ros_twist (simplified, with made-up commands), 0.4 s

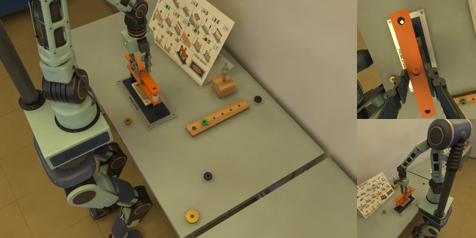R 317 94 177, 0 0 -100, 100 -1 0, 33. Base. Camera -43 -794 1168, 29 51 -81, 86 -51 -1

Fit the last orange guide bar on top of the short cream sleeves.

twist: {linear: {x: 0.001, y: 0.000, z: -0.038}, angular: {x: 0.00, y: 0.00, z: 0.00}}
gripper: {position: 0.024}
cmd_vel: {linear: {x: 0.000, y: 0.000}, angular: {z: 0.000}}
